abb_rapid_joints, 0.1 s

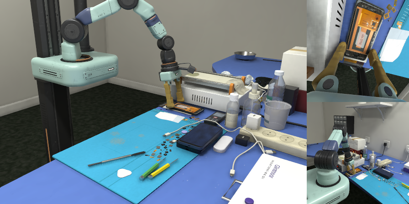R joints -39 53 94 -20 24 55, 367 208 27, 23 1 -97, 2 -100 -1, 62. Torso joints 688. Camera 893 -691 407, -54 77 -35, 82 58 2
MoveAbsJ [-38.8,52.6,94.1,-19.9,23.5,55.1], vmax, fine, tool0;
g_MoveTo 61.9;
Set_torso [688.3];

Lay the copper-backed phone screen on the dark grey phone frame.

! wait
